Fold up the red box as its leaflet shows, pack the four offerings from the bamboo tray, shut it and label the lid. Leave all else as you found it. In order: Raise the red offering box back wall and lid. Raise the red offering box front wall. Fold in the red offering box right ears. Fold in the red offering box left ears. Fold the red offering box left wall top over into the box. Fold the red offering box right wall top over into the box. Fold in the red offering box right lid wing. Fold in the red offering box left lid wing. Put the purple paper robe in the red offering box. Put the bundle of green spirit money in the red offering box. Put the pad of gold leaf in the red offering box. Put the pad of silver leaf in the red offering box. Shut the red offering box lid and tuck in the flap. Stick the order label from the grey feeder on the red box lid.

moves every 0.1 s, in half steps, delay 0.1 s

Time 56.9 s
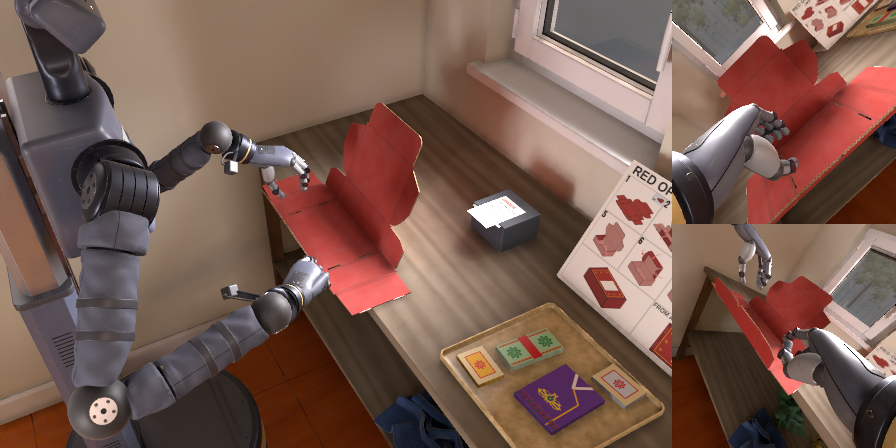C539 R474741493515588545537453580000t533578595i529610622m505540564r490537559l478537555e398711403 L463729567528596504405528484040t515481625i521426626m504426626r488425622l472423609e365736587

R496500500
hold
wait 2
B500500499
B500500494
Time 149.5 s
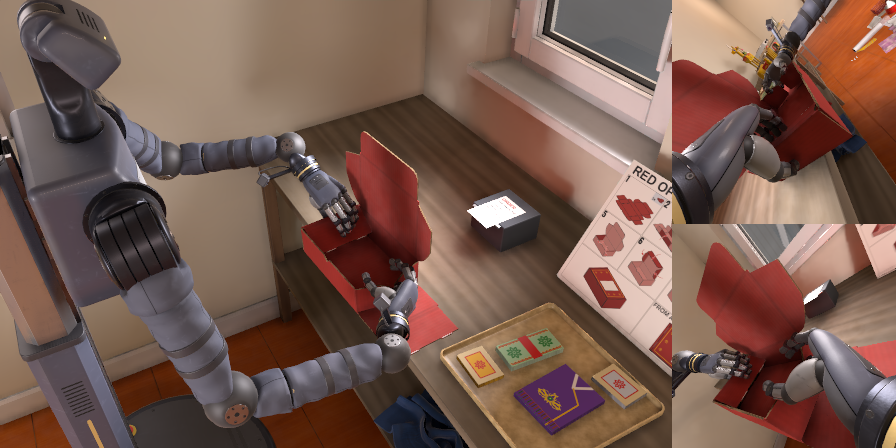C539 R512745507452516586586488550053t526516624i523585625m509583625r490541565l478540558e443735423 L489751556535593490453527584050t515483624i521417625m504419625r488423622l473420609e386718587

L506514515536494488500i500501500m499500500r500505500l500504500
L507512517532496483500t499497500i500501500r500505500l500504500
L505510517530498479500t499497500i500501500r500505500l500504500
Rt492492500m498502500 L504510516529498480500t500497500i500501500r500499500l500504500
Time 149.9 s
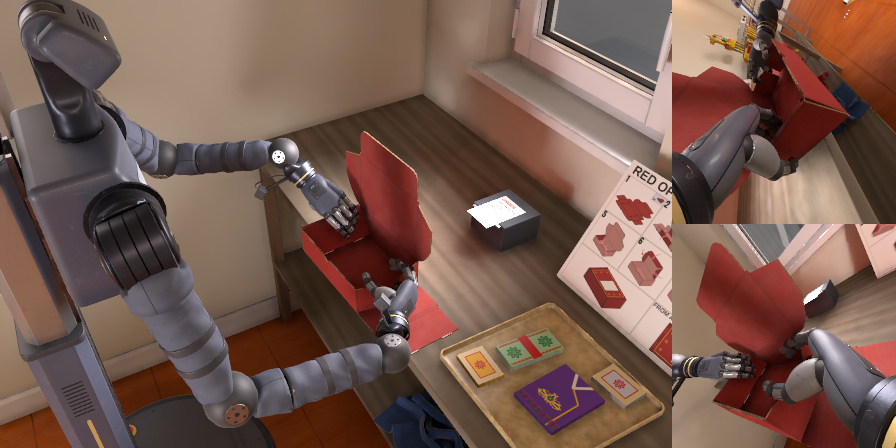C539 R512745507452516586586488550053t526516624i523585625m509583625r490541565l478540558e443735423 L490752559545588516451509587048t515480624i521415625m504419625r488428622l472425609e383718588

R498520501r500500501l501500501 L505508513524498480500t500497500r500499500l500504500
R499516503t492491500i500501500 L504508511518498480500t500497500l500505500
R497508503m498503500 L506508509513498484500t500497500i500501500l500505500
R496498501t491491500 L505506507507500491500t500497500l500505500
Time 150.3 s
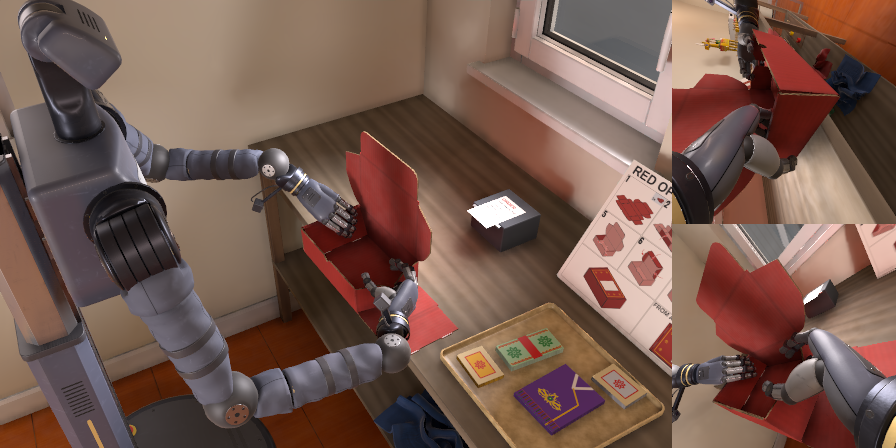C539 R512745507452516586586488550054t526515624i523585625m509583625r490541565l479539559e443735423 L491753561557576532451501587045t515476624i521414625m504419625r488427622l472430609e378720587

R498482501t489492500m498503501r500499501 L505504502503500497500t500497500l500506500
R500468500t488491499i500502500m497505501 L505502502t500497500l500506500
R500466500t491484498i500511500m498511500 L506504500t500497500l500506500
R500474500t498482499i500515501m500518500 L508506499t500497500l500506500
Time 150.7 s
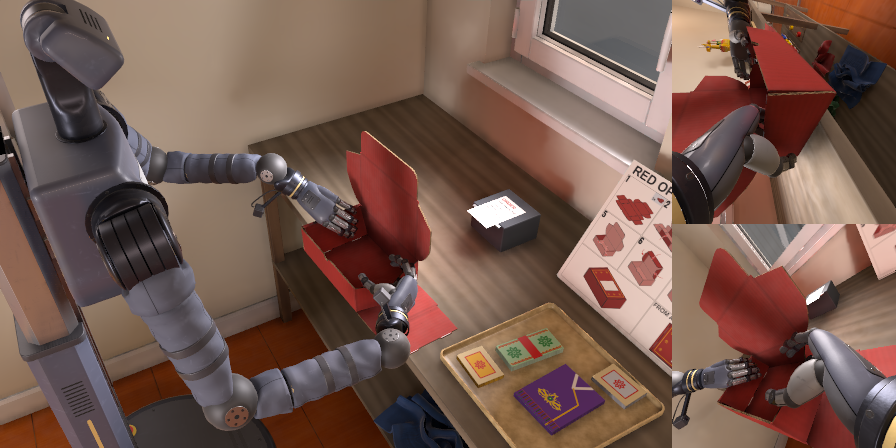C539 R512741507452516586586489550066t515506624i523586625m507587626r490540566l479540559e442735421 L492754562560572534450500587042t515473624i521414625m504419625r488427622l472437610e376721586

R500486500t502485499i500514500m501516500 Lt500494498i500505500m500502499r500495500l500486500
Rt504493499 Lt502481494i500512500m500506499l500480500
Ri500505499 L502502499t504470488i500519499m501509498
Rt501500500 Lt504470487i500519498m501508498
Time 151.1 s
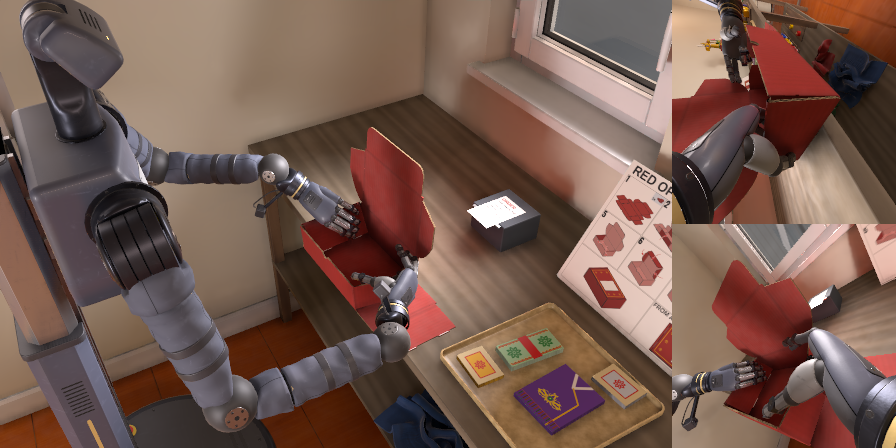C539 R512737507451516586586489550096t514488623i524603625m506605626r490540566l479540559e443735420 L493754562560572534450500587036t515470623i521416625m504421625r488424622l472429610e377721585

Lt502482493i500516498m500507499r500505499l501500499
Lt500491498i499513498r500504499l501503500
L498498501t500492498i499514498
R502502499 L496498500t501489497m500506499r500503500l500503500
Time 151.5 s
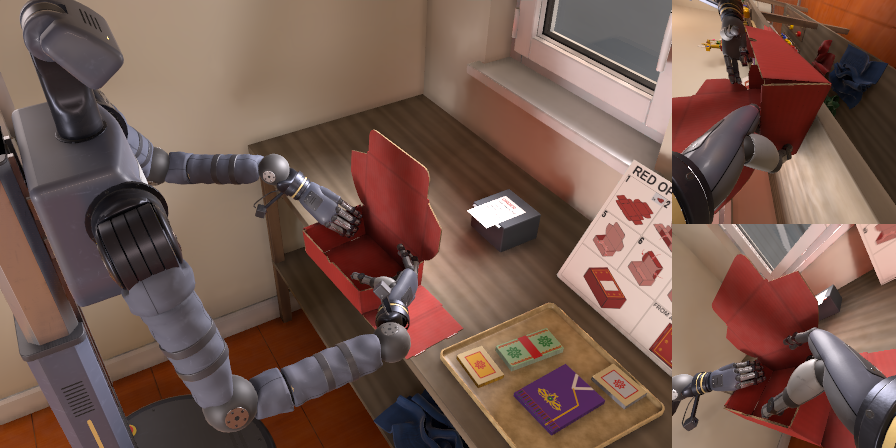C539 R512737507451516586586489550096t515488623i524606624m507606626r490540566l479540559e443735420 L494754562560572534450500587019t516458621i521423625m504426624r488426621l473423609e378721585

Lt501487495r500502500l500503500
Lt501486495m501506499r500502500
Lt501486494i500513497r500502500l500502500
hold
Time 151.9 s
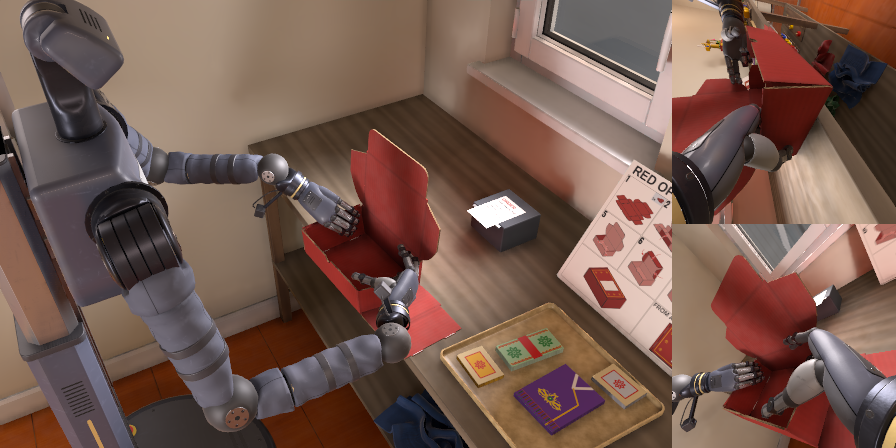C539 R512737507451516586586489550096t515488623i524606624m507606626r490540566l479540559e443735420 L493754562560572534450500587018t516459622i520424625m504428625r488429621l473427609e377721585

Lm500506498r500502500
hold
Lr500502500
Lt500491497i500508499m500504499r500501500
Lt500498499i500502500m500501500r500499500
L501500497t500501500i500499500m500499500r500498500l500499500
L502500495l500501500
L504498494r500501500
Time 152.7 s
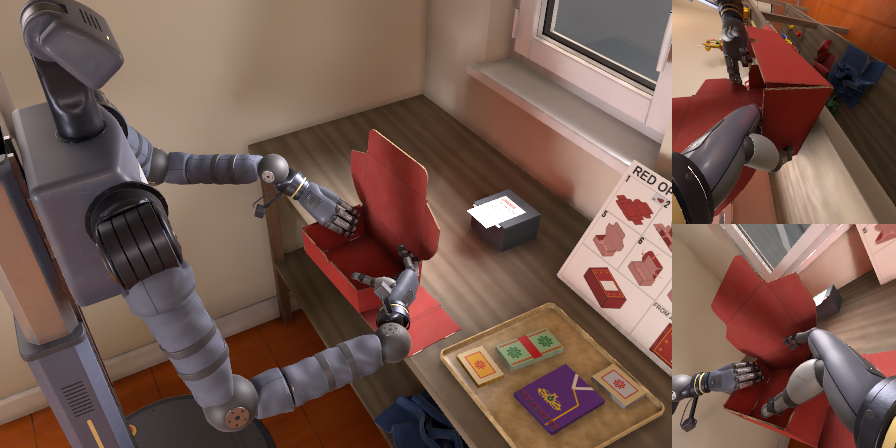C539 R512737507451516586586489550096t515488623i524606624m507606626r490540566l479540559e443735420 L493754562560572534450500587022t516462622i521423625m504427625r488430621l473427609e377721585

L504498494r500501500l500501500
L502500495
hold
L499498498t499497499
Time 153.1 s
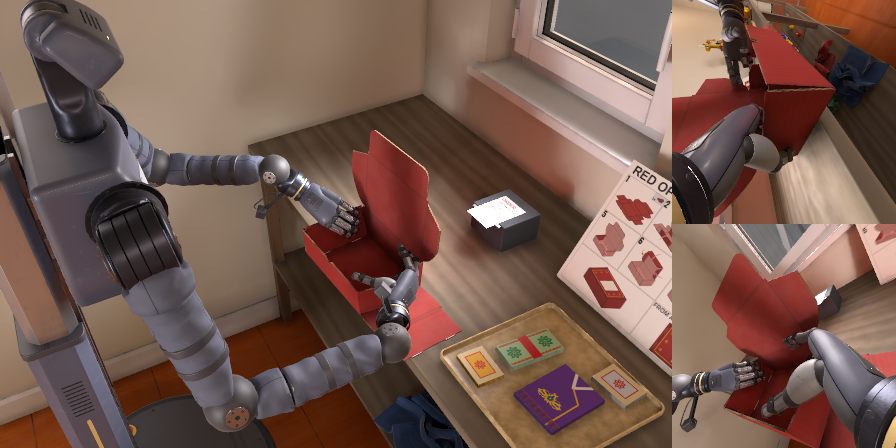C539 R512738507451516586586489550096t515488623i524606624m507606626r490540566l479540559e443735420 L494754561560572534450500587024t516463623i520422625m504426625r488431621l473428609e378721585

Lt499501500i500503500r500498500l500499500
Lt500492497i500508499m500504499
Lt501483493i500513498m500506498
Lt501484494i500510498m500505499
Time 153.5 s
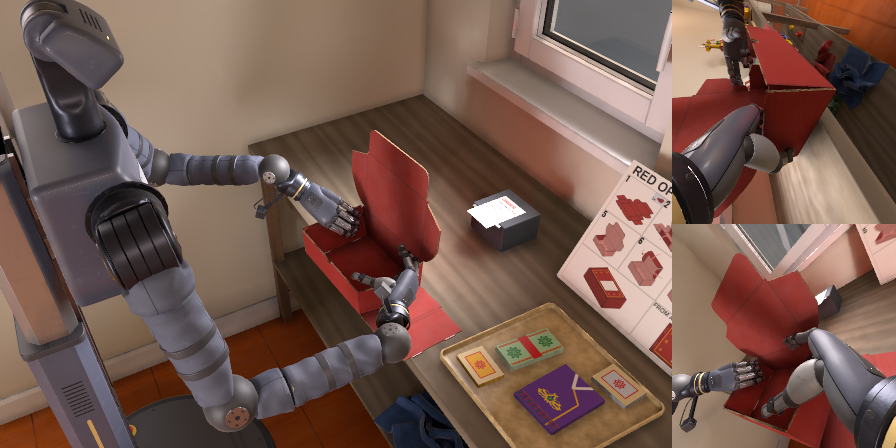C539 R512738507451516586586489550096t515488623i524606624m507606626r490540566l479540559e443735420 L494754561560572534450500587022t516462622i520424625m504428625r488429621l472428609e378722585

L499500503t501485494i500509498m500504499
Li500510498m500505499
L498500505t501485494i500511498m500506499r500501500
L498502505
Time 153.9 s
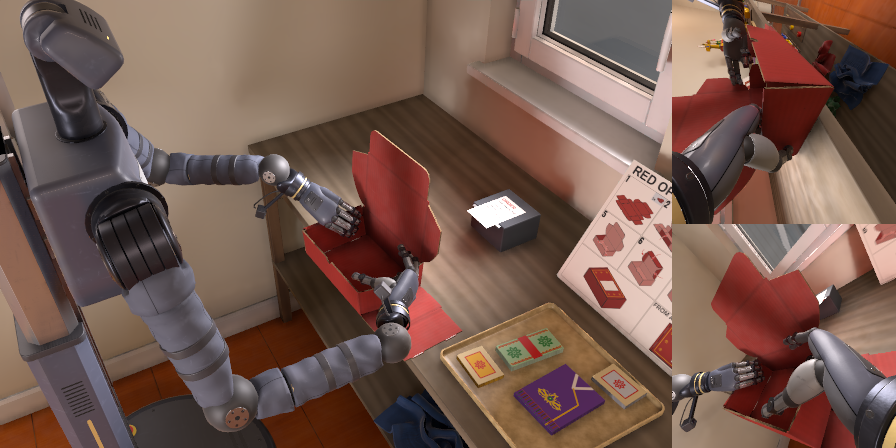C539 R512738507451516586586489550096t515488623i524606624m507606626r490540566l479540559e443735420 L494754561560572534450500587018t516460622i521425625m504428624r488429621l472427609e378721585

L497502503l500501500
L497502503
L497500503
hold
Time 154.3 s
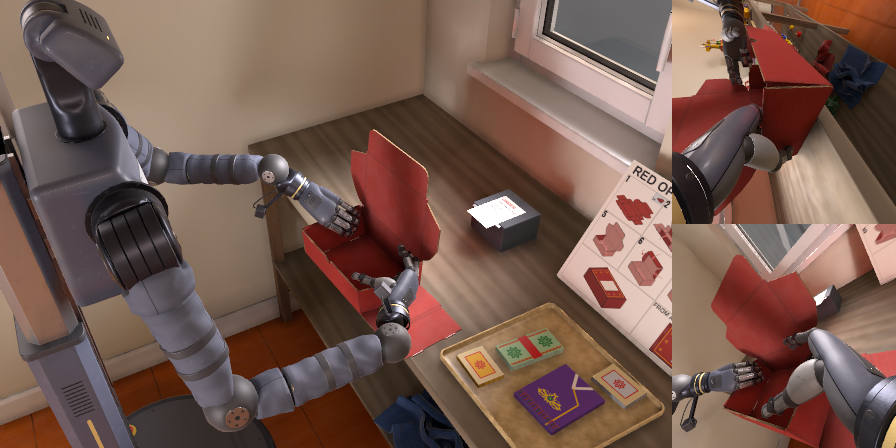C539 R512738507451516586586489550096t515488623i524606624m507606626r490540566l479540559e443735420 L493754562560572534450500587018t516460622i521425625m504428625r488430621l472428609e377721585

hold
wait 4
L500506500
L500512500t501487495r500501500
L500518500
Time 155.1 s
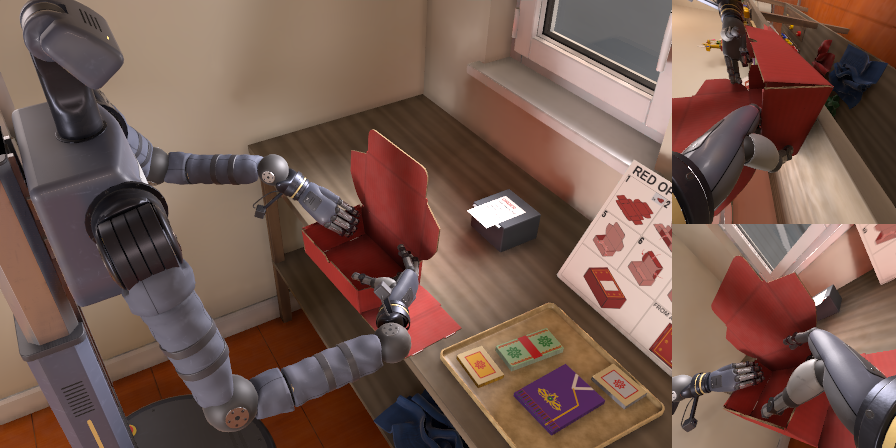C539 R512737507451516586586489550096t515488623i524606624m507606626r490540566l479540559e443735420 L493754562561572534450501587018t516460622i521425625m504428625r488430621l472428609e377721585

R500500500 L498524501t502485494i500512498m501506498
L498528501t503483493i500513498m501507498
L498534501t504480491i500514497
L498536501t504480491i501514498
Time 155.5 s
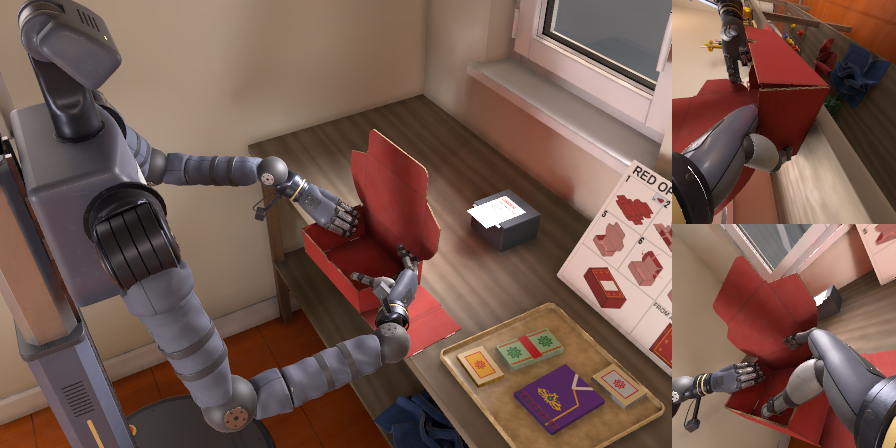C539 R511737507452516586586489550096t515488623i524606624m507606626r490540566l479540559e443735420 L493755562562571534450502587018t514460622i520425625m503429624r488431621l472428609e377721585

L498538501t504480491
hold
hold
hold
hold
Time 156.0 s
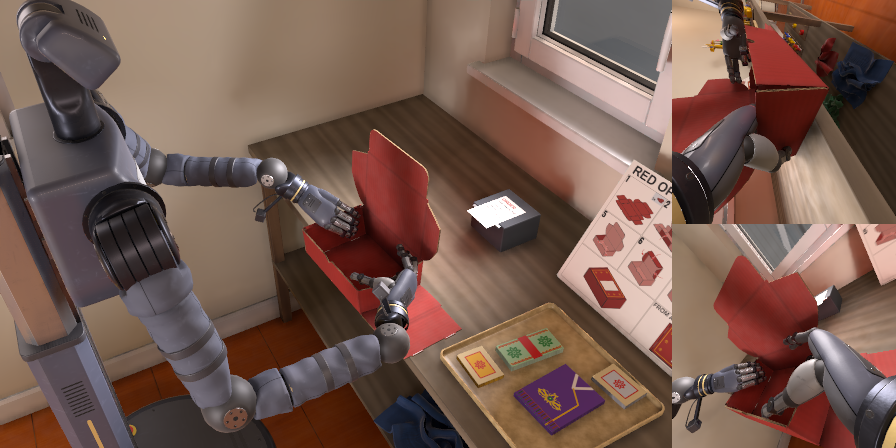C539 R511737507452516586586489550096t515488623i524606624m507606626r490540566l479540559e443735420 L494755562563570534450503587018t513460622i519425625m503428624r488430621l472428609e377721585

hold
L493552503501500513500t505483493i501513498m501506499
L490564502501500514500t504486494i501511498m501505499
L488564503501502514500t505488496i501510499r500502500
L489564504t506489497i502509499
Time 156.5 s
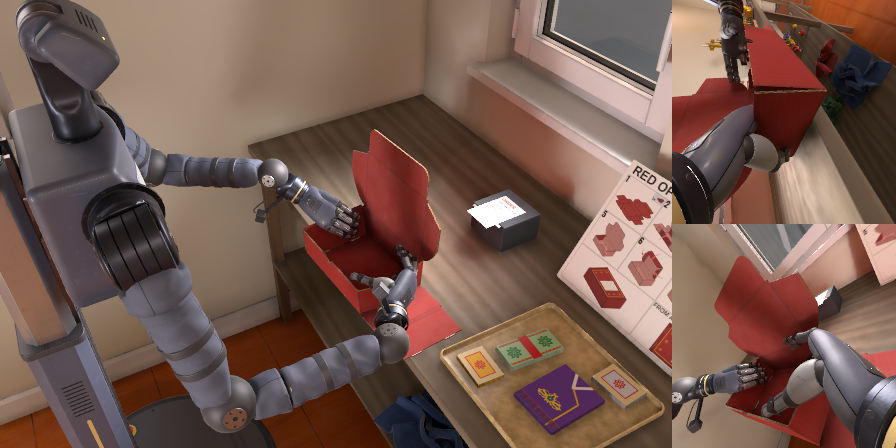C539 R511737506452516586586489550096t515488623i524606624m507606626r490540566l479540559e443735420 L493756561561572533450503586020t510460622i519424625m503427625r488430621l472428609e377721585

Lt506490497m501505499
L490560508t506490497i501508499
L490558508507500506500t506490497m501504500
hold
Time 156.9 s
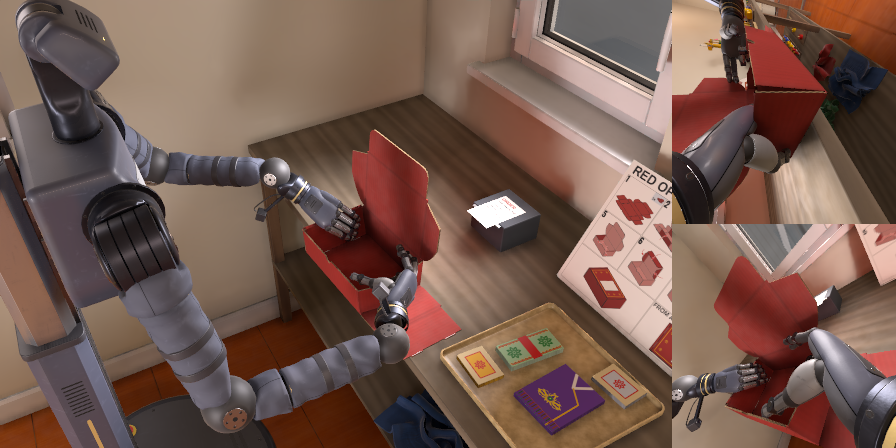C539 R511737506452516586586489550096t515488623i524606624m507606626r490540566l479540559e443735420 L493757561559574531450503587021t510462622i519424625m504427625r487431621l472428609e378721585

R505504507 L490558508t506491497i501507499
hold
hold
hold
hold
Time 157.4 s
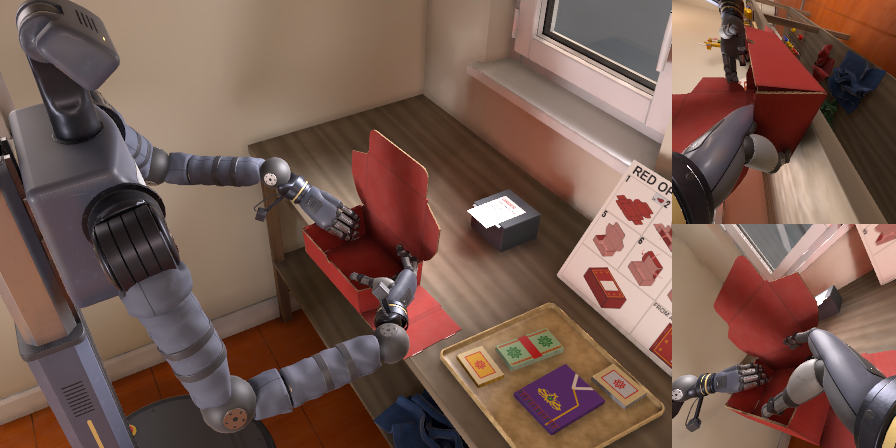C539 R511737507452515586586489550096t515488623i524606624m507606626r490540566l479540559e443735420 L493757561559575531450503587022t510463622i519424625m504427625r487430621l472428609e378721585

L491556510
hold
hold
R505504502
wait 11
L496538506t503495499i501504500m500503500r500501500
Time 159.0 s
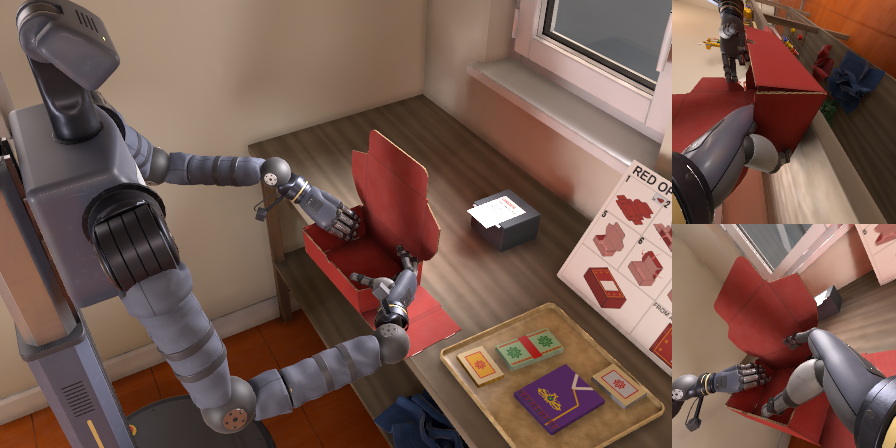C539 R511737506452515586586489550096t515488623i524606624m507606626r490540566l479540559e443735420 L493757561558575531450503587022t511463622i519424625m504427625r487430621l472428609e378721585

L501522502509500501500t501499500i500501500m500501500r500501500
L504520499t500501500i500499500m500499500r500499500l500499500
L504518499
R503500501 L503508497
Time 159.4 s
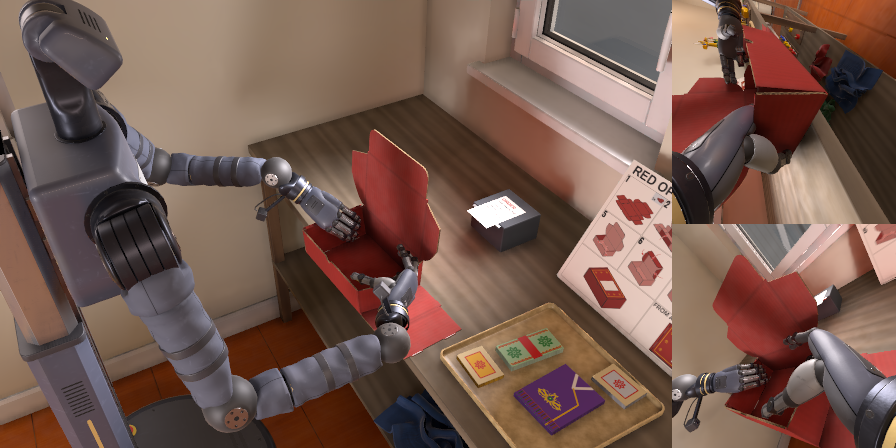C539 R512737507451516586586489550096t515488623i524606624m507606626r490540566l479540559e443735420 L493757561557575532450501587025t511465623i519423625m504426625r487430621l472428609e379721585

L505500496
L505498496m500501500
L504498499t504504501i502500500m500504500r500504500l500504500
Lt505499500i502502500m500502500r500499500l500499500
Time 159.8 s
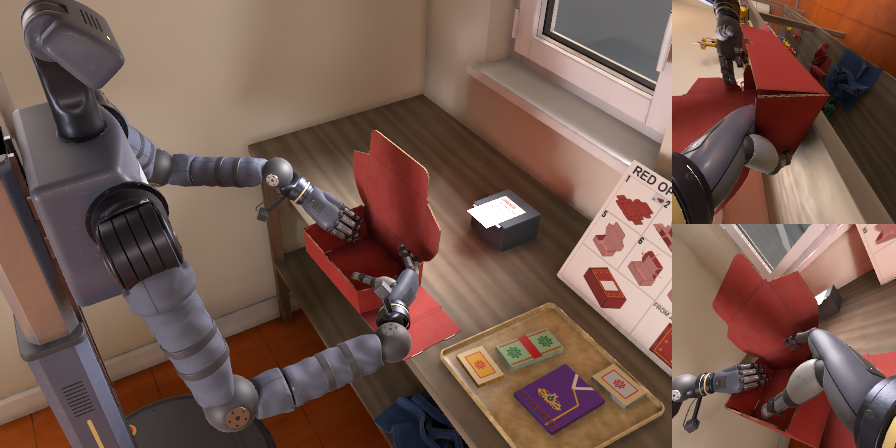C539 R512737507451516586586489550096t515488623i524606624m507606626r490540566l479540559e443735420 L494757560557575533450500587028t511466623i519422625m504425625r487430621l472428609e380722584

L498500501t505485495i501509499m500504499r500499500
L497500503t504471488i500516498m500506498
L498502505t503469486i499517497m501508498
Li499517496m501509497l500501500e496504495
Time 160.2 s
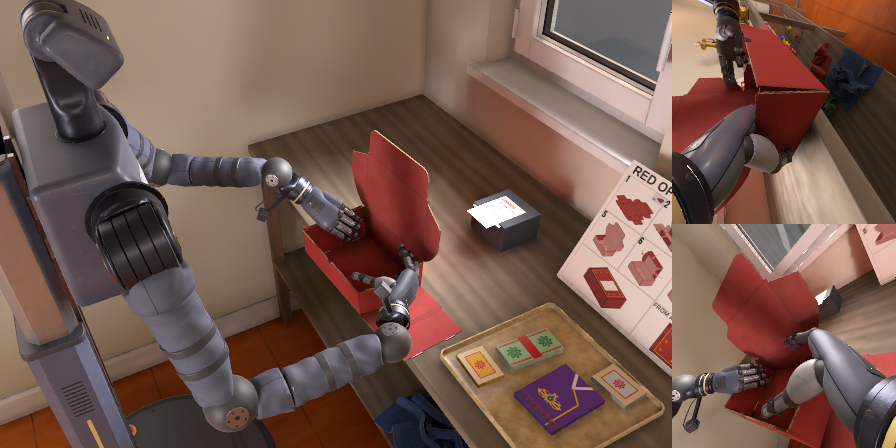C539 R512737507452516586586489550096t515488623i524606624m507606626r490540566l479540559e443735420 L494757560558574534450499587022t515462622i521425625m504428625r487429621l472427609e379722584

L497502503i499518496m501510497r500501500
L497504503t502474488i500518496l500502500
L497502503
L497502503r500501500
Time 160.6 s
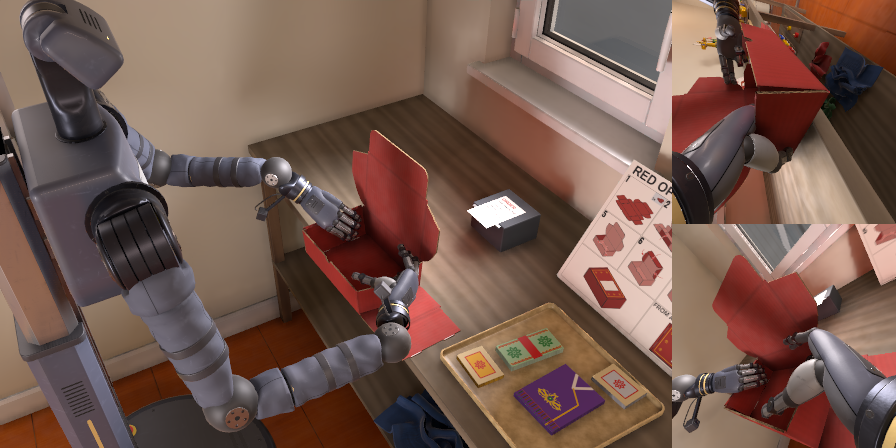C539 R512737507452516586586489550096t515488623i524606624m507606626r490540566l479540559e443735420 L494757561558574534450500587020t514462622i521425625m504428625r487430621l472428609e379722584

hold
hold
hold
Lt501474487i499518496m500510497r500501500l500501500
hold
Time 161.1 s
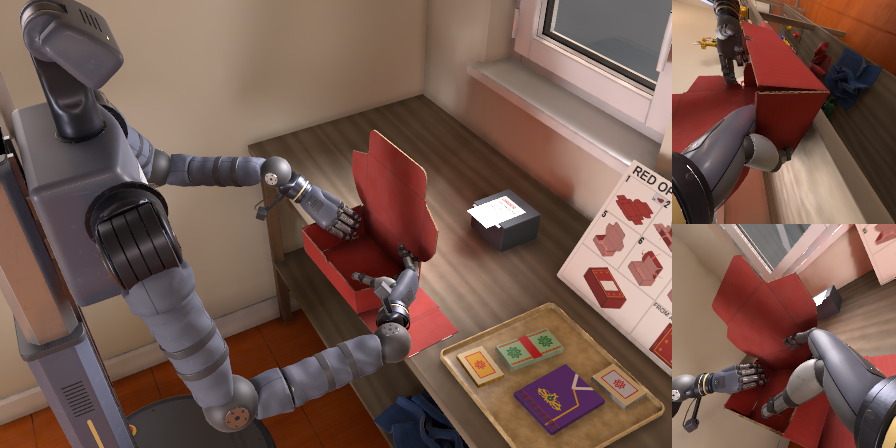C539 R512737507451516586586489550096t515488623i524606624m507606626r490540566l479540559e443735420 L493757561558574534450499587018t514461622i521426625m504429625r487431621l472429609e379722584

hold
L504500500503500497500t501475488i500516496
L506498500504500494500t501477489i500515496
L504504500t500478490i500514497m501508498
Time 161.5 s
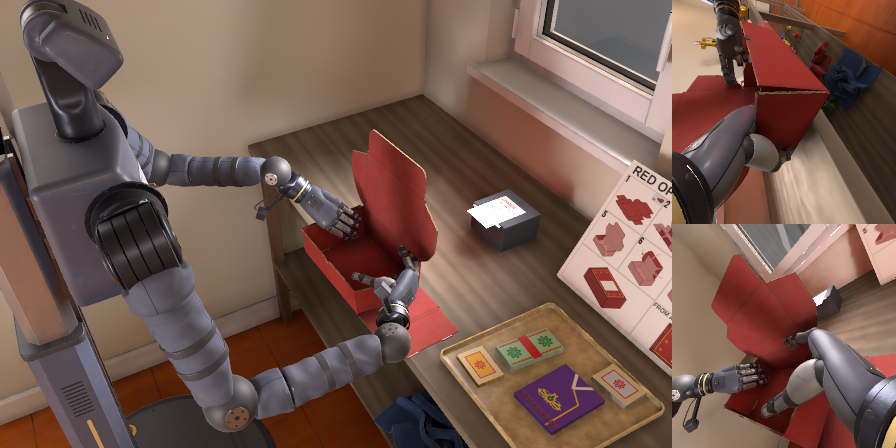C539 R512737507451516586586489550096t515488623i524606624m507606626r490540566l479540559e443735420 L494757561558574534450499586017t514461622i521427625m504429625r487431621l472429609e379722584

L503512501
L503518501t500479490i499513497
L501524502t500479491
L501526502
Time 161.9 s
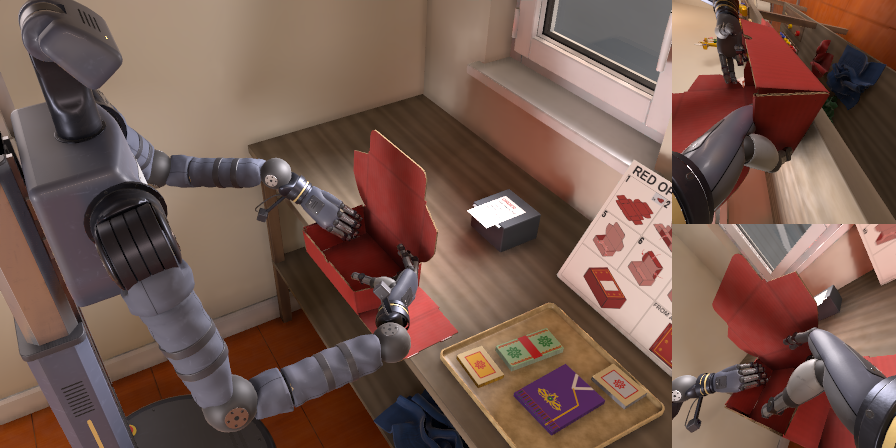C539 R512737507451516586586489550096t515488623i524606624m507606626r490540566l479540559e443735420 L494757561559573534450500586017t514461622i521428625m505430625r487431621l472429609e379722584

L501528502t505478490m500507498
hold
hold
hold
hold
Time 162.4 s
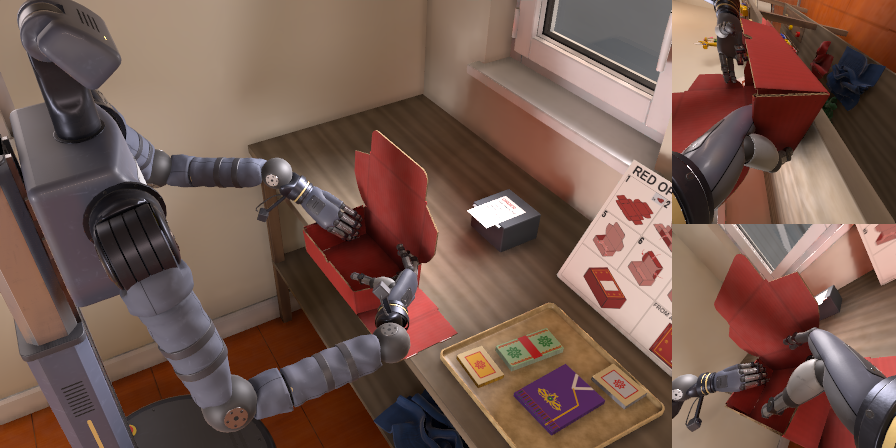C539 R511737507452516586586489550096t515488623i524606624m507606626r490540566l479540559e443735420 L494757561559574534450500587017t514461623i521428625m504430625r487431621l472429609e379722584

L499528503
L497536503504500499500t504482492i500510498m500505498
L497544503503500501500t503485494i500508499m500505499
L497546503t503486495i500507499m500504499
L497548503t503488496i500506499
Lt504489496m500503499
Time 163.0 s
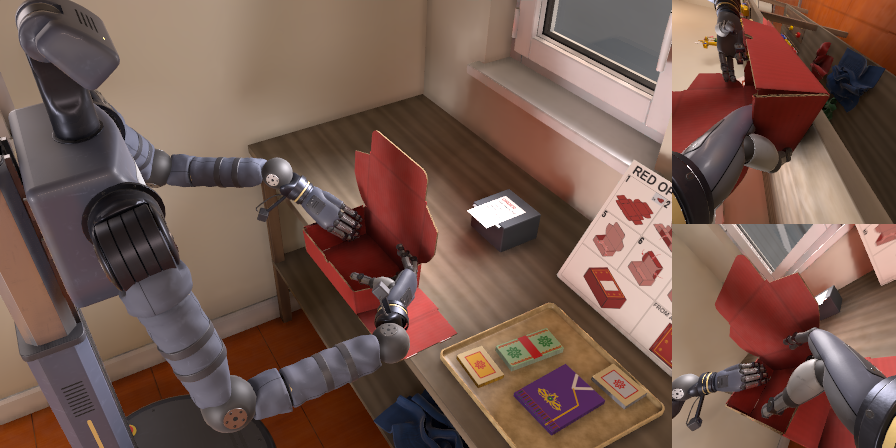C539 R511737507452516586586489550096t515488623i524606624m507606626r490540566l479540559e443735420 L494757561558575533450501586018t513462623i520428625m504430625r487431622l472429609e380722584

Li500505499
Lt504490497
hold
hold
hold
Lt504490497
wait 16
L498542505t504491497i501504500m500502500
L500526504506504498500t502496499i500502500m500501500
L503512503506508498500t500501500i499500500m501500500
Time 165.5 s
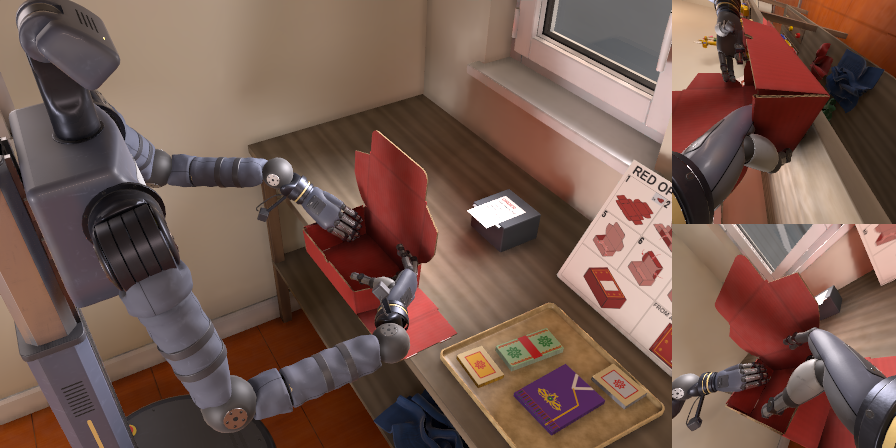C539 R511737507452516586586489550096t515488623i524606624m507606626r490540566l479540559e443735420 L494758561557575533450501586019t512463623i520428625m504430624r487431622l472429609e380722584

L506508500507508495500t500502500i500499500m500499500r500498500l500498500
L506508498504504494500m500498500
L505500496m500499500r500499500
L505492496i500501500m500502500
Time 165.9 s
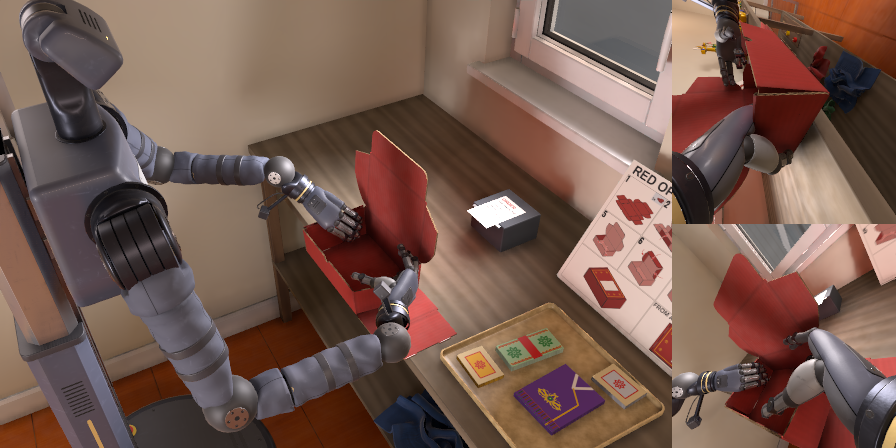C539 R512737507451516586586489550096t515488623i524606624m507606626r490540566l479540559e443735420 L495757560558575531453500588023t513466623i520427625m504429624r487430622l472428609e381721585

L505490496i500503500m500504500
L503494497t502504501i501503501m500502501r500504500l500504500
Li501503501m500503501r500505500l500505500
L498500501t502504501i500504500m500504500r500505500l501505500
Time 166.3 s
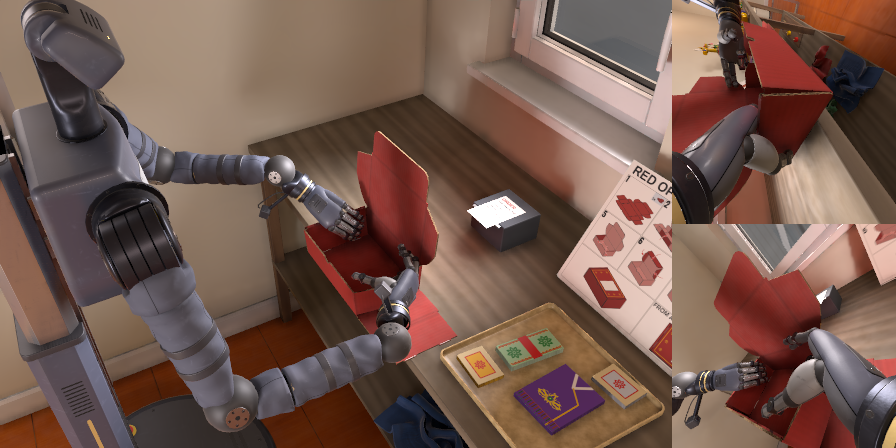C539 R512737507451516586586489550096t515488623i524606624m507606626r490540566l479540559e443735420 L496756560559574532453500588022t513466623i521429625m504431625r487431622l472428609e381721585

L499500503t501503501i500506500m500505500r500505500l501506500
L498500505i500501500m500505500r500505500l500506500
L498502505m500505500r500505500l500505500
L498502505m500505500r500505500l500505500
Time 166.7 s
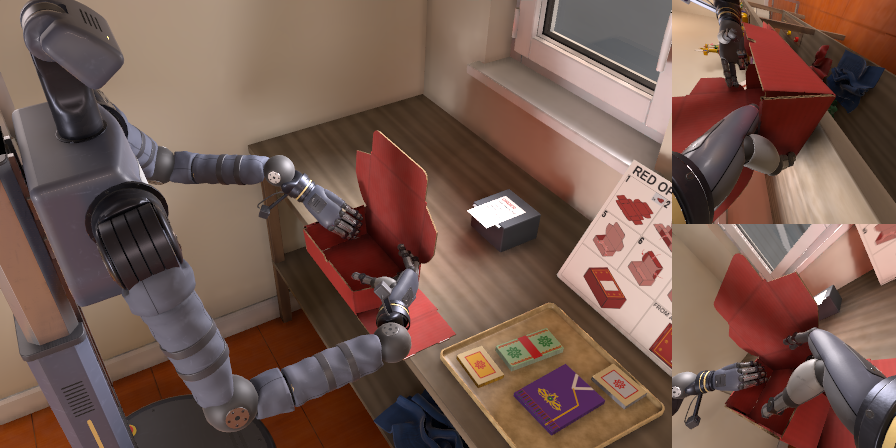C539 R512737507451516586586489550096t515488623i524606624m507606626r490540566l479540559e443735420 L495756560560574532453500588022t515471625i521433626m504436625r487437622l473436609e381720586

L498502505t501493498i500505499m500501499r500502500l500501500
Lt502479493i499513497m501504498
L499502503t503469488i499518495m501506497
Lt503471488m501508496r501504498
